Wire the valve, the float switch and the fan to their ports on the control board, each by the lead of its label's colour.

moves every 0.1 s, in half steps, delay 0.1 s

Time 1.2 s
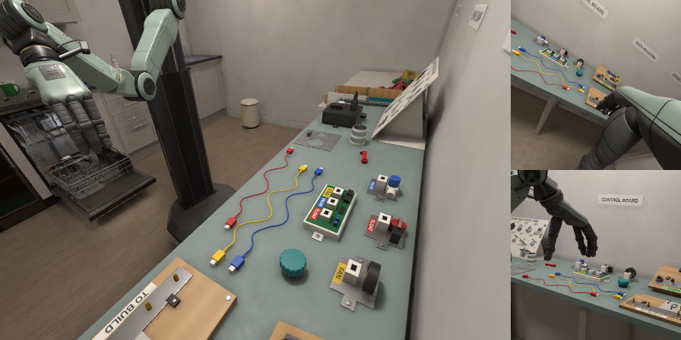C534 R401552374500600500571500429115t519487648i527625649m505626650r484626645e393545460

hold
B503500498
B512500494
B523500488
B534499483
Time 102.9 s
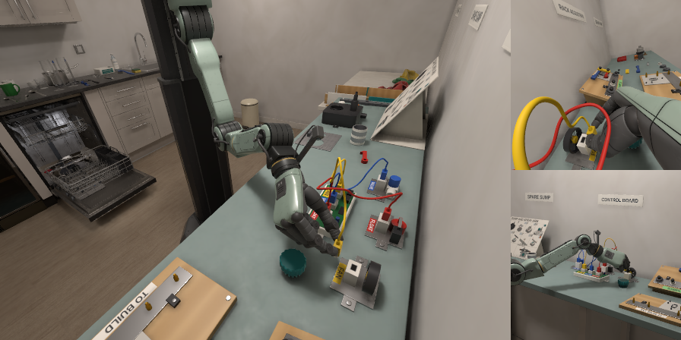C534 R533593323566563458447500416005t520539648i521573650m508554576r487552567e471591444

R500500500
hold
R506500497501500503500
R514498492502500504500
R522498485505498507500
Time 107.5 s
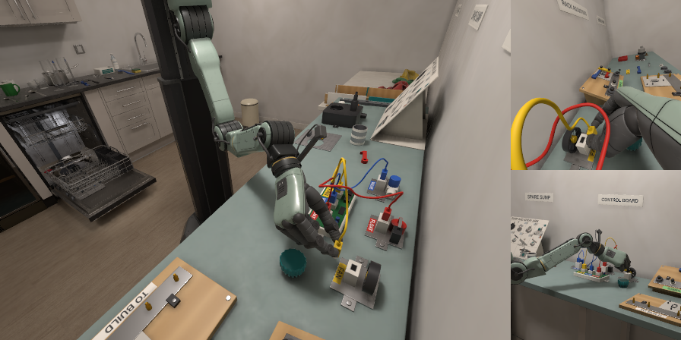C534 R533593322564566461447500415005t519539648i521573650m508555575r487552567e472589442

R528504484500506496500
R534504481499506497500
R528504484499504497500
R517506491t501513497i502486496
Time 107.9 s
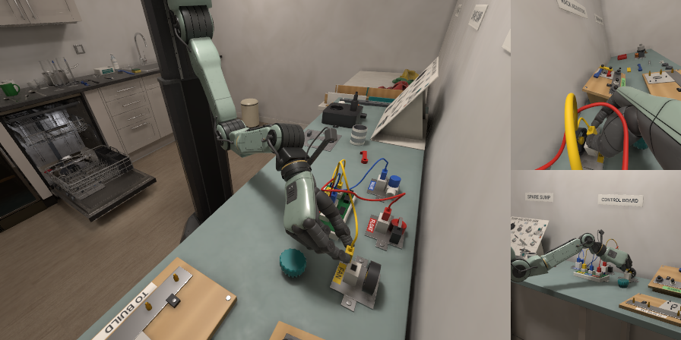C534 R540594318564564458444502417005t519539648i521573650m508555575r487552567e476586439

R506508497t501512497i501488496
R500510500
R500510500i502487496
R501506498
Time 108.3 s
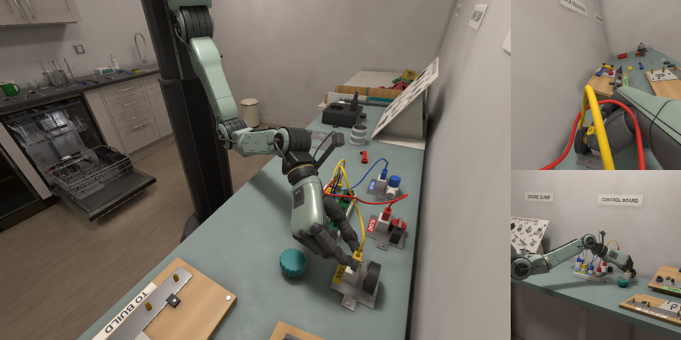C534 R541596317565564458444502417006t519539649i521573650m508555575r487552567e476586439

R501506498
R500508500
R499510502t502514496i502486496
R502512501t502517495i503484495
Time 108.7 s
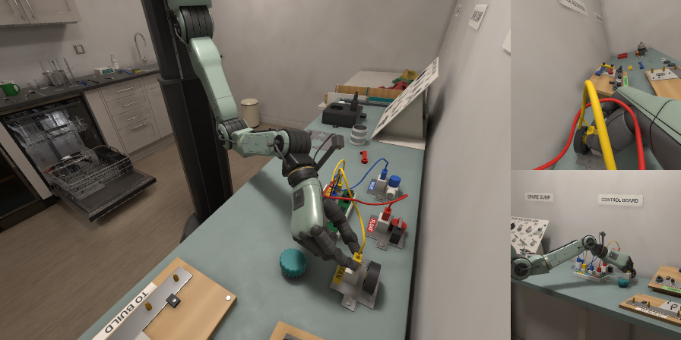C534 R541596317565564458444502417006t519539649i521572650m508555575r487552567e476586439

R502514501499500502500t502519494i503481493
R503514502t502521493i503479492
R502512501t502524492i503477491
Rt502526491i504475490
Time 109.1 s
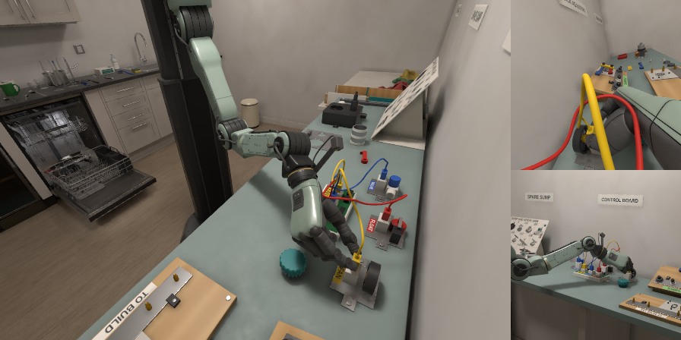C534 R541597317564563457444501417005t520539649i522572650m508555575r487552567e476586440

hold
hold
R503514499499500502500t504537484i506464483m500499501r500500501
R502518501t505542481i507460479
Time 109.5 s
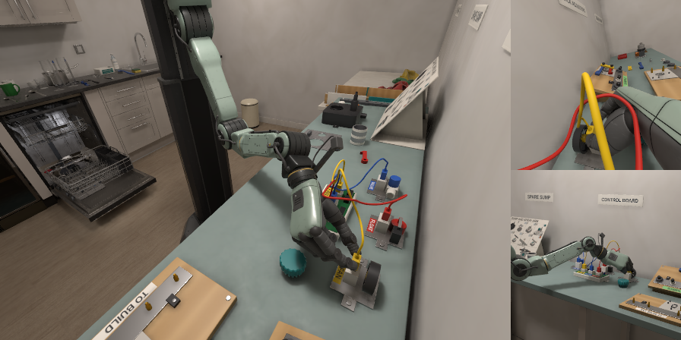C534 R541597317564563456444500417004t520540649i522572650m508554575r487552567e476587440

R502522501t505542480i507459478
R503526502501500503500
R503528502r500500499
R503532502
